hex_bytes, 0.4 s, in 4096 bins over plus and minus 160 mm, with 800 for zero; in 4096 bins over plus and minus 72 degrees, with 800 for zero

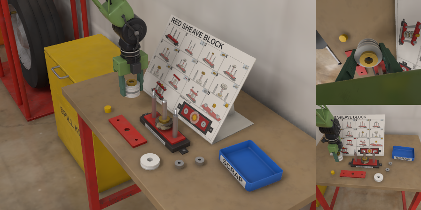R -86 783 1218, 0 100 0, 84 0 54, 57. Base. Camera 857, 0 57 82, 100 -1 0

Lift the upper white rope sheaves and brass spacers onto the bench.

8877F4AB28008008008AB800800800
